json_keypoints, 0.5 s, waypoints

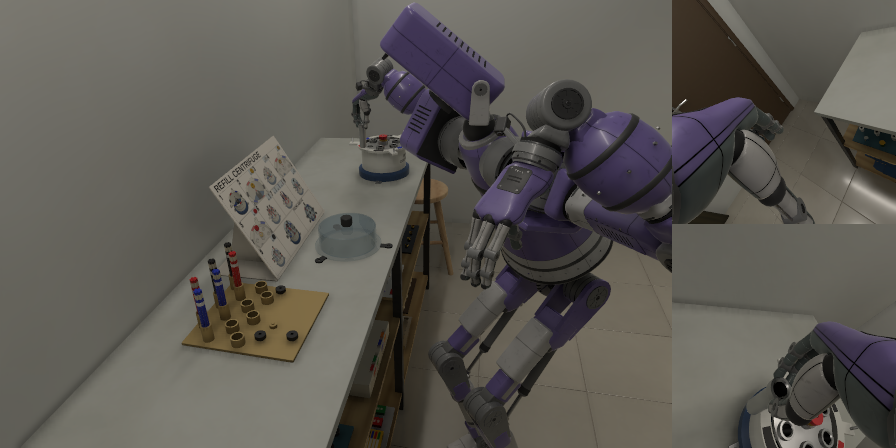R 107 -732 224, 0 1 -100, 19 -98 -1, 22, tips 15 27 124, 24 65 125, 6 64 125, -10 43 56. L 330 400 340, 0 0 -100, -92 -39 0, 96, tips 15 12 123, 21 -106 124, 4 -106 125, -13 -107 122. Base. Camera 718 936 731, -25 -86 -45, -95 31 -7
{"right": {"points": [107.4, -733.3, 343.5, 103.3, -711.4, 223.7, 111.3, -753.0, 223.3], "thumb": [15.1, 27.1, 124.1], "index": [23.8, 64.7, 125.2], "middle": [6.4, 64.2, 125.4], "ring": [-10.0, 43.1, 55.8]}, "left": {"points": [330.2, 400.2, 460.4, 276.7, 377.4, 340.5, 383.6, 422.6, 340.4], "thumb": [15.1, 12.0, 123.1], "index": [21.1, -105.7, 124.2], "middle": [4.0, -106.2, 125.3], "ring": [-12.5, -106.9, 121.5]}, "base": [0.0, 0.0, 0.000]}

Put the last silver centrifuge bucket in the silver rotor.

{"right": {"points": [60.1, -790.5, 333.5, 58.8, -777.2, 213.5, 60.9, -804.7, 213.6], "thumb": [17.6, 48.5, 117.2], "index": [21.9, 53.3, 121.5], "middle": [6.0, 52.8, 121.0], "ring": [-9.9, 43.1, 55.7]}, "left": {"points": [330.3, 400.0, 460.4, 276.8, 377.3, 340.5, 383.7, 422.5, 340.4]}, "base": [0.1, 0.1, 0.000]}
